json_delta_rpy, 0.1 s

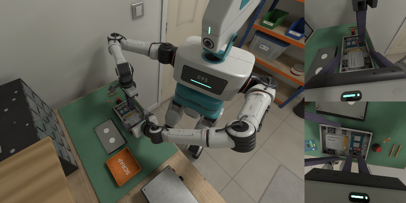R 312 -319 941, 0 0 -100, -35 -94 0, 20. L 374 -257 928, -29 -77 -56, -93 35 0, 116. Base. Camera 680 64 1648, -51 -32 -80, -53 85 0

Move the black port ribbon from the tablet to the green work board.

{"left": {"grip": 0.83}}
